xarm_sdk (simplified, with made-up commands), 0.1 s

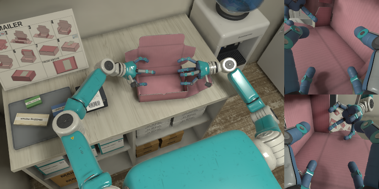R 510 -196 970, 26 95 -16, 70 -7 71, 91, tips 0 -51 123, 53 0 123, 0 53 123, -49 0 123. L 565 -39 971, -2 -86 -51, -76 35 -55, 92, tips 0 53 123, 53 0 123, 0 -53 123, -52 0 123. Base. Camera -70 240 1901, 48 -20 -85, -35 -94 2
right.set_servo_cartesian([510.5, -195.6, 970.4, 102.3, -43.4, 156.4])
right.set_gripper_position(612)
right.move_thumb(0.0, -51.2, 123.4)
right.move_index(53.0, 0.0, 123.1)
right.move_middle(0.0, 53.0, 123.1)
right.move_ring(-48.7, 0.0, 123.5)
left.set_servo_cartesian([565.4, -39.4, 971.2, -132.9, -41.6, -149.9])
left.set_gripper_position(621)
left.move_thumb(0.0, 53.0, 123.1)
left.move_index(52.6, 0.0, 123.0)
left.move_middle(0.0, -52.5, 123.0)
left.move_ring(-51.6, 0.0, 123.3)
base.move(0.0, 0.0, 0.0)

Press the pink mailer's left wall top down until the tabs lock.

right.set_servo_cartesian([513.4, -192.0, 962.8, 103.2, -43.1, 155.8])
right.set_gripper_position(625)
right.move_thumb(0.0, -53.1, 123.5)
right.move_index(52.9, 0.0, 122.7)
right.move_middle(0.0, 53.2, 122.6)
right.move_ring(-53.0, 0.0, 123.0)
left.set_servo_cartesian([566.8, -38.6, 957.2, -134.0, -43.0, -149.4])
left.set_gripper_position(625)
left.move_thumb(0.0, 53.3, 123.0)
left.move_index(52.9, 0.0, 123.0)
left.move_middle(0.0, -52.8, 123.0)
left.move_ring(-79.4, 0.0, 116.4)
base.move(-0.1, 0.0, 0.0)
